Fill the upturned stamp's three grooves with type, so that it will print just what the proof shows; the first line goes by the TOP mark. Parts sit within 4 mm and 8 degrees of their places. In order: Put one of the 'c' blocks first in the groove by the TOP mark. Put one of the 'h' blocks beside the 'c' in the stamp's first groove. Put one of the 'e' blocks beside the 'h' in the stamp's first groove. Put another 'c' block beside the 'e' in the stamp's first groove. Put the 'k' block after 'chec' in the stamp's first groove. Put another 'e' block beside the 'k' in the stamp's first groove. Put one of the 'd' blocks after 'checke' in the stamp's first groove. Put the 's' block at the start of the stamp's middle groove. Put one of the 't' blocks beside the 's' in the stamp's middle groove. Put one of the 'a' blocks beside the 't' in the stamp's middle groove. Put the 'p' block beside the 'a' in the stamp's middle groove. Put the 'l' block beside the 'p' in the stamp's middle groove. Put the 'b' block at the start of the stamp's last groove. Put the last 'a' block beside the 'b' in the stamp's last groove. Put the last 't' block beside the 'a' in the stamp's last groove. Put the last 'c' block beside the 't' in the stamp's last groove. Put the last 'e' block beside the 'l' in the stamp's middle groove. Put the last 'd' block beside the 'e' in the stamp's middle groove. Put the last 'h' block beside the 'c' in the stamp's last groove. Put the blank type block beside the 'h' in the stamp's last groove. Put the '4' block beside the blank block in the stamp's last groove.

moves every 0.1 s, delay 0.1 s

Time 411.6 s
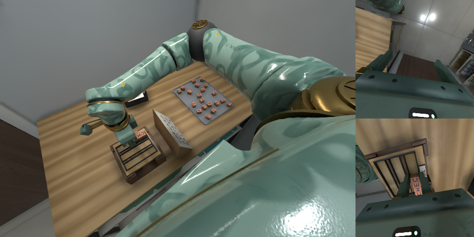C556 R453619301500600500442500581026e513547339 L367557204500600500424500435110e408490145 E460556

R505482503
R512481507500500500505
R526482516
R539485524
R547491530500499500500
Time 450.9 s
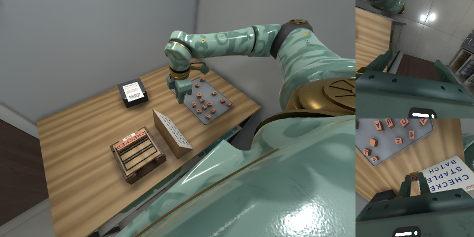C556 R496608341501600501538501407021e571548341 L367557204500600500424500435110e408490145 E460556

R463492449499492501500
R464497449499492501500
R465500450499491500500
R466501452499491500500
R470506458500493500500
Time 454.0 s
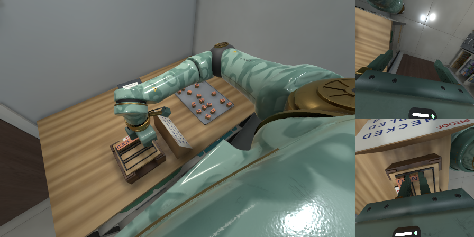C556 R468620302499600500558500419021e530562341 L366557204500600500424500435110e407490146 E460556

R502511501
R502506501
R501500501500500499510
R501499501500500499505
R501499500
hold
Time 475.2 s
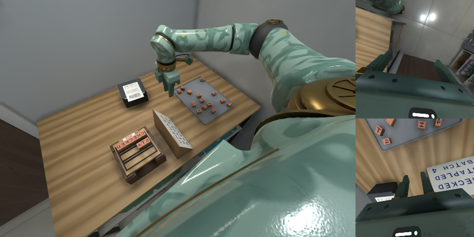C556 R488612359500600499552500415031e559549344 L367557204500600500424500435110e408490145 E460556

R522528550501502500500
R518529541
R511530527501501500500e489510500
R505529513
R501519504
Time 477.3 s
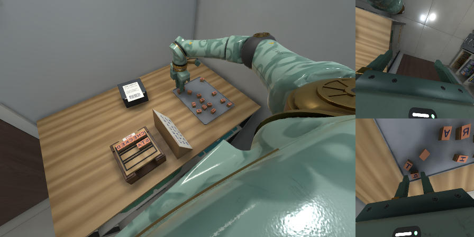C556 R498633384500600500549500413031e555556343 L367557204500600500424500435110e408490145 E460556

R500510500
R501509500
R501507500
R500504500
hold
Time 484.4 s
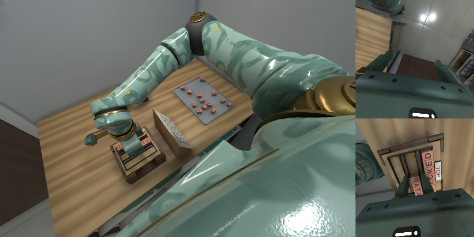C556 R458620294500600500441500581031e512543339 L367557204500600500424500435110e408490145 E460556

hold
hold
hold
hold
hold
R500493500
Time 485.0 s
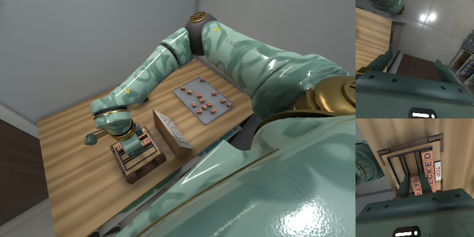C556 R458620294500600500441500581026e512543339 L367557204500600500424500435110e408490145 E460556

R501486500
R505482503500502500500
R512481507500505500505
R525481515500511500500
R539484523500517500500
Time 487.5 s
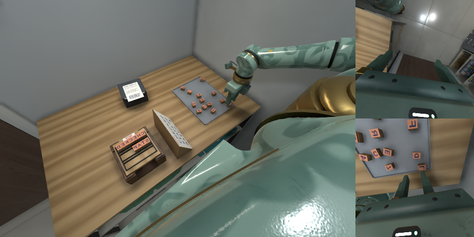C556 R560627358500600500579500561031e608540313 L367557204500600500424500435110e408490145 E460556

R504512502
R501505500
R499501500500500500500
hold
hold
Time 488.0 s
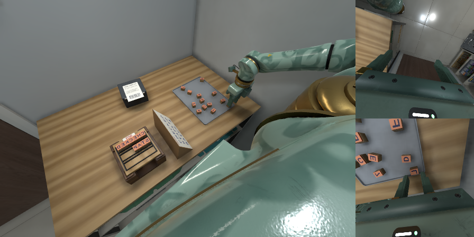C556 R563632360500600500582500557031e607541314 L367557204500600500424500435110e408490145 E460556

R500499500
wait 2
R499501502
R499503503500499500500
R499505502
R500506501
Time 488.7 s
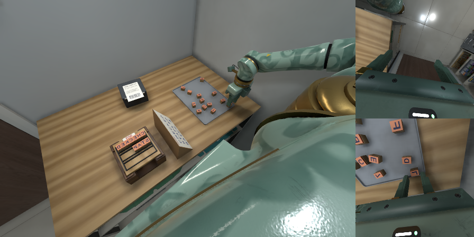C556 R563633360500600500582500558031e607541315 L367557204500600500424500435110e408490145 E460556

R501508500
R501508499
R500507500
R500504500
R500502500
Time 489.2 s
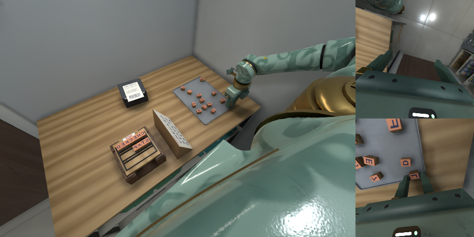C556 R563637361500600500581500558031e605541317 L367557204500600500424500435110e408490145 E460556

hold
hold
R500500500500500500469
hold
hold
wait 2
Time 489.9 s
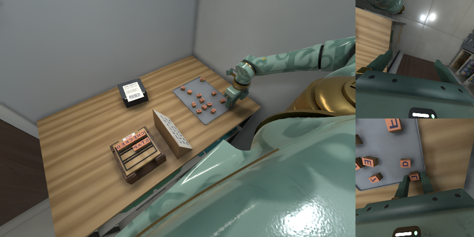C556 R563637361500600500581500558031e605541317 L367557204500600500424500435110e408490145 E460556

hold
hold
hold
R500491499
R500483499
R496477497500502500500
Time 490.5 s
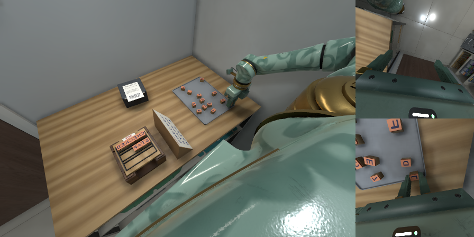C556 R563635361500600500581500558021e605541317 L367557204500600500424500435110e408490145 E460556

R488474492500505500500
R474473483500511500500
R460474475499516500500
R451476470499519500500
R449478468499521500500
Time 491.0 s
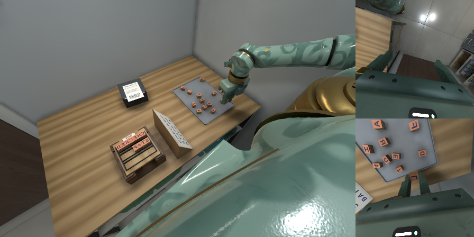C556 R550622353500600500591500542021e607540314 L367557204500600500424500435110e408490146 E460556

R448479467499522500500
R448480467499521500500
R447481466499521500500
R447482466499522500500e460495535
R447483467500522500500e451492536
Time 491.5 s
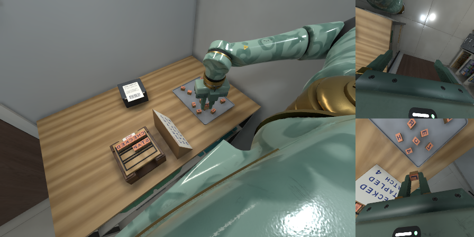C556 R523611335500600500600500504021e596539327 L367557204499600500424500435110e408490145 E460556

R448485468500521500500e445491534
R448491467499521501500e440496529
R448497467499522501500e436502524
R447500467499522500500e430509518
R447501467499522500500e428511511
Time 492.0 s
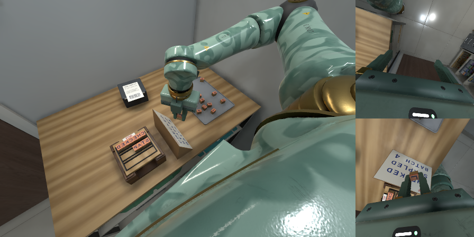C556 R496606317501600501594500466021e565537343 L367557204499600500424499435110e408490145 E460556

R446500467500522501500
R447501467500522501500
R447503467500522501500
R449507468499521501500
R455509472499518501500
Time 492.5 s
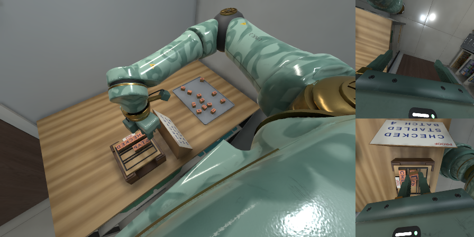C556 R468607300501600500573500432021e529543345 L367557204499600500424500435110e408490145 E460556

R463511478500515501500
R476512486500510501500
R488513493500505500500
R496509498500502500500
R499505500
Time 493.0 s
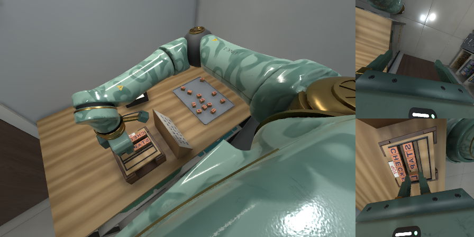C556 R454613291501600500559500419021e511550338 L367557204500600500424500435110e408490145 E460556

hold
hold
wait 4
R500502499
R500504499
R500507499
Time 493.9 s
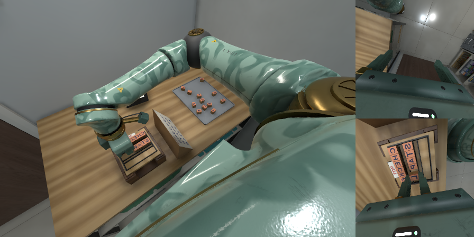C556 R454614291500600500559500419021e510551337 L367557204500600500424500435110e408490145 E460556

R501509500
R502509501
R503508502
R502508501
R501509500
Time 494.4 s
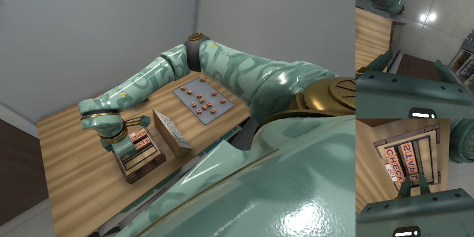C556 R455618291500600500559500419021e511554337 L367557204500600500424500435110e408490145 E460556

R501511500
R501513500
R501512500
hold
hold
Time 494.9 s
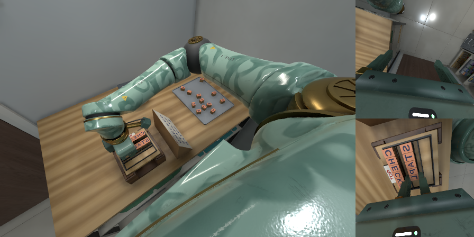C556 R454620292500600500559500419021e511556337 L366557204499600500424500435110e407490146 E460556

hold
R501506500
R501501499500500500510
R500499499500500500505
hold
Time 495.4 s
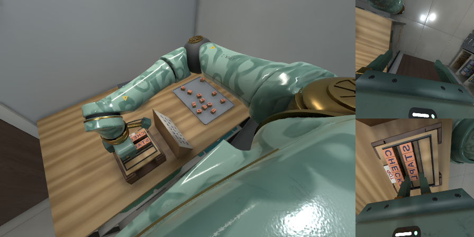C556 R455620291500600500559500419031e511555337 L367557204500600500424500435110e408490145 E460556

R500499500
hold
hold
R500493499
R501487500
R504484505500499500500
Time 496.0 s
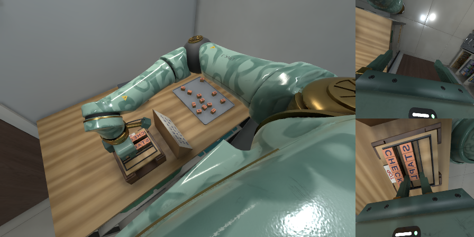C556 R455619291500600500559500419026e511555337 L367557204500600500424500435110e408490145 E460556

R508484512500498500505
R517486525500495500500
R526487538500493500500e540481517
R532489546499492500500
R534491550500491500500
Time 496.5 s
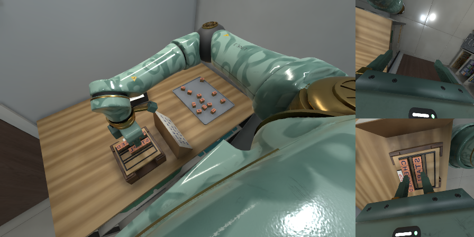C556 R461611301500600500564501423031e521548342 L367557204500600500424500435110e408490145 E460556

R534495551500490499500
R533498550500490499500
R534500550500491500500
R534501551501491500500
R534504551501491500500
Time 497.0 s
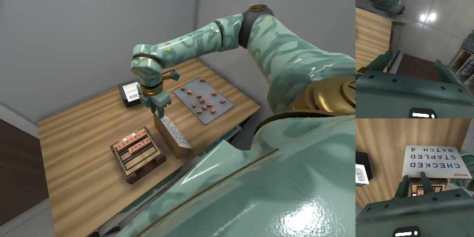C556 R479609328500600499576500435031e549542346 L367557204500600500424500435110e408490145 E460556

R534507550501491499500
R534510550501490499500
R534511551500490500500
R534512551500491500500e518497495
R534512551501491500500
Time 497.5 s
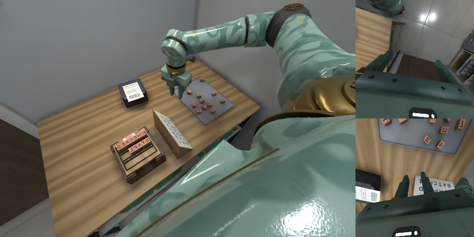C556 R496613356500600499586500449031e566541343 L367557204500600500424500435110e408490145 E460556

R533512551501490500500
R534513550501490500500
R534513551501490500500
R534513551501491500500
R532513550501491500500
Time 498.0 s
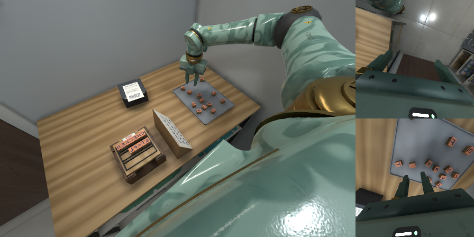C556 R514620383500600499594500465031e570542342 L367557204500600500424500435110e408490145 E460556

R532513549501491499500
R528514543501492499500
R522514535501493500500
R513516522501495500500
R506516512
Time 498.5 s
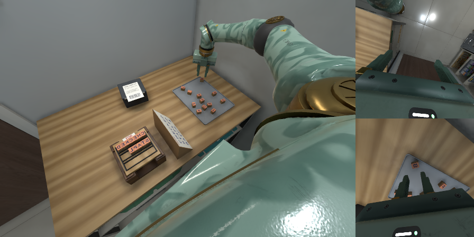C556 R530627406500600499598500479031e559548344 L367557204500600500424500435110e408490145 E460556

R501511504
R500505501
hold
hold
hold
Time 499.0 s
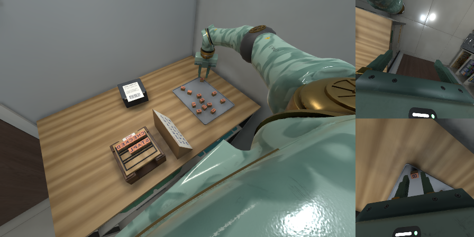C556 R532632409500600500598500481031e553552344 L367557204500600500424500435110e408490145 E460556

hold
R499502498
R498504496
R498506496
R500507498
R500508500
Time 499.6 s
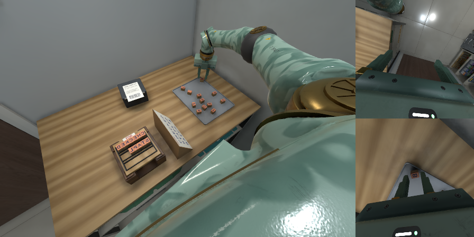C556 R531634408500600500598500481031e554553344 L367557204500600500424500435110e408490145 E460556

R500508500
R500507500
R500505500
hold
hold
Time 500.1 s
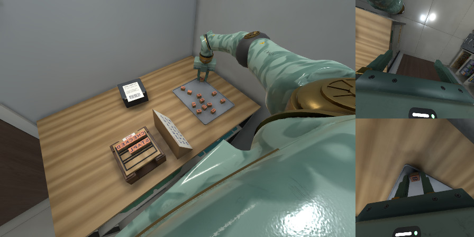C556 R531638408500600500598500481031e551556344 L367557204500600500424500435110e408490145 E460556

hold
R500499500500500500469
hold
hold
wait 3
R501492499
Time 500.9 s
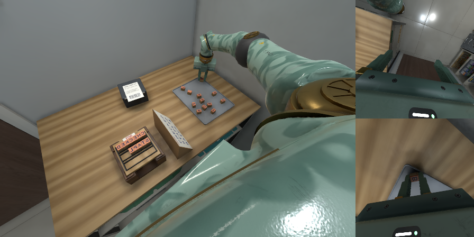C556 R531637408500600500598500481021e551556344 L367557204500600500424500435110e408490145 E460556

R500484498
R498476494500501500500
R494474487500502500500
R486475472500505500500
R479479458499508500500
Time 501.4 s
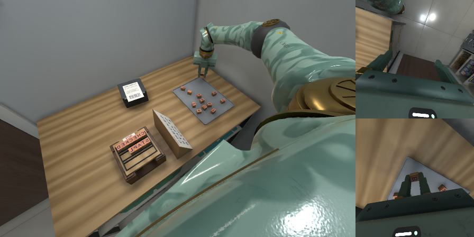C556 R529627405500600501598500479021e559549344 L367557204500600500424500435110e408490145 E460556

R474482448499510501500
R472484445499510501500
R471484444499510500500
R471485444498511500500e508491497
R471485444498511500500
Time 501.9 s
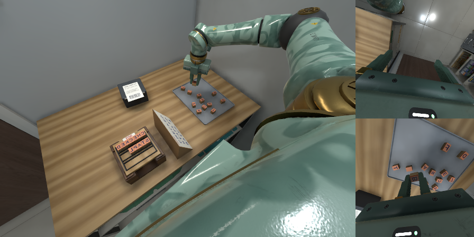C556 R515618378500600501593500462021e574542340 L367557204500600500424500435110e408490145 E460556

R471485444499511500500
R472486445499510500500
R471487444499510500500
R471487444499510500500
R471487445499511500500
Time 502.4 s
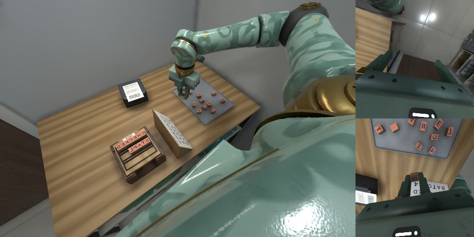C556 R501611349500600501584500445021e572539341 L367557204500600500424500435110e408490145 E460556

R471488444499511500500e471497510
R471491445499510500500
R471494445499510500500
R471498445499510500500
R472500445499510500500
